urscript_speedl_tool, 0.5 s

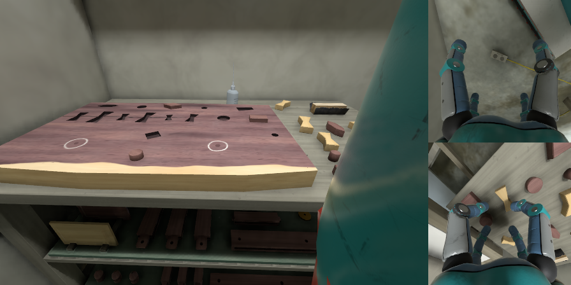R 429 156 285, 1 100 0, -7 0 100, 53, tips 0 -33 123, 33 0 123, 0 34 123, -33 0 123. L -206 662 -406, 0 100 0, 62 0 79, 126, tips 0 73 123, 73 0 123, 0 -73 123, -73 0 123. Base. Head -52 30. Camera 1040, 0 50 86, 100 0 0

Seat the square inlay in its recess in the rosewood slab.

speedl(in_tool([-0.085, -0.092, 0.073, 0.00, 0.01, 0.16]), a=5) # right
rq_move(148) # right
set_thumb([0.000, 0.000, 0.000]) # right
set_index([0.000, 0.000, 0.000]) # right
set_middle([0.000, 0.000, 0.000]) # right
set_ring([0.000, 0.000, 0.000]) # right
speedl(in_tool([0.000, 0.000, 0.000, 0.00, 0.00, 0.00]), a=5) # left
rq_move(0) # left
set_thumb([0.000, 0.000, 0.000]) # left
set_index([0.000, 0.000, 0.000]) # left
set_middle([0.000, 0.000, 0.000]) # left
set_ring([0.000, 0.000, 0.000]) # left
set_base([0.000, 0.000, 0.000])
set_head([0.00, 0.00])
